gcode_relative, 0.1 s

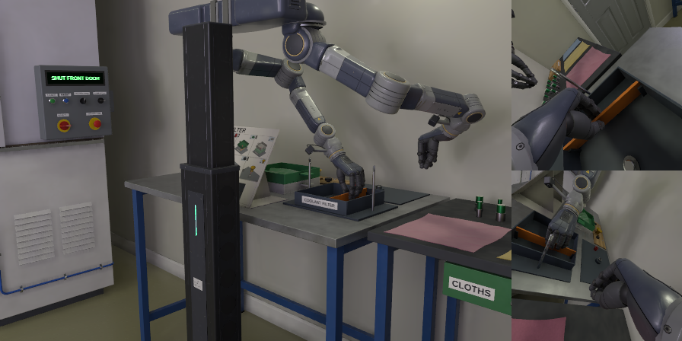R 422 -434 1022, 5 17 -98, 34 93 18, 0, tips 14 44 123, 22 53 126, 4 51 125, -12 51 122, -28 53 110. L 311 -223 906, 5 -9 -99, 13 99 -8, 0, tips 15 -39 125, 21 -54 125, 6 -53 125, -12 -51 121, -27 -52 108. Base. Camera -994 -1153 1270, 67 72 -17, 73 -68 -1

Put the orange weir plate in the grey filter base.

T2 G91 G1 X-0.2 Y0.0 Z-2.7
